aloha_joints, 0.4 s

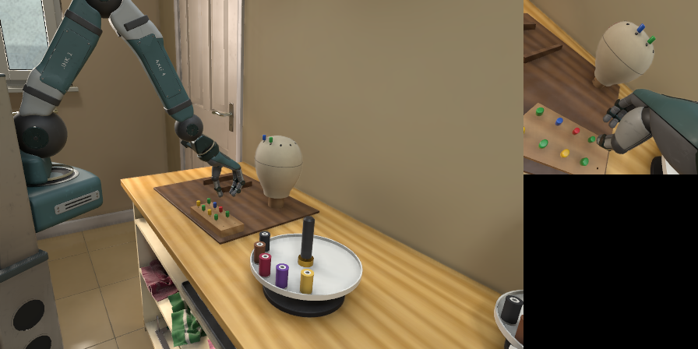R joints 38 22 133 -12 0, 430 -271 917, 0 0 -100, 79 -62 0, 23, tips 15 28 125, 24 66 125, 6 66 125. Torso joints 647. Camera -417 -800 1308, 85 42 -32, 45 -89 3
[0.665, 0.383, 2.322, -0.205, -0.001, 0.24, 0.015, 0.028, 0.125, 0.024, 0.066, 0.125, 0.006, 0.066, 0.125, 0.647]

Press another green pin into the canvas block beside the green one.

[0.677, 0.478, 2.345, -0.324, -0.003, 0.24, 0.015, 0.028, 0.125, 0.024, 0.067, 0.125, 0.006, 0.066, 0.125, 0.647]
